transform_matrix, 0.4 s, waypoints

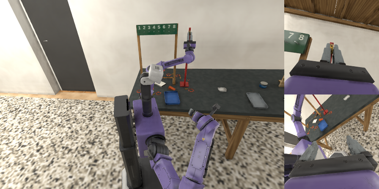R 325 -160 333, 23 82 -53, 81 -46 -35, 94. L 509 558 562, 18 64 75, 96 -27 0, 13. Base. Camera -19 -768 981, 5 80 -59, 99 -12 -8
right matrix: 0.531 0.814 0.234 0.325 0.348 -0.461 0.816 -0.160 0.773 -0.352 -0.528 0.333; gripper: 0.094
left matrix: -0.203 0.962 0.180 0.509 -0.719 -0.271 0.639 0.558 0.664 0.000 0.748 0.562; gripper: 0.013
base: 0.000 0.000 0.000

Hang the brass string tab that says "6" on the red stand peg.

right matrix: 0.531 0.815 0.234 0.325 0.348 -0.461 0.816 -0.160 0.773 -0.352 -0.528 0.333
left matrix: -0.203 0.962 0.180 0.511 -0.719 -0.272 0.639 0.567 0.664 0.000 0.747 0.562; gripper: 0.000
